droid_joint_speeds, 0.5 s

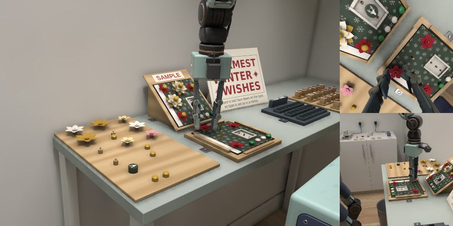R joints 19 46 -9 93 10 42 7, 512 -234 50, -1 0 -100, -64 -77 0, 33. Torso joints 372. Base. Camera 1 422 363, 66 -67 -34, -70 -71 4

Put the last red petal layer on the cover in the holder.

[0.00, 0.01, 0.01, 0.00, 0.00, -0.01, -0.01, 0.80, 0.000, 0.000, 0.000, 0.000]
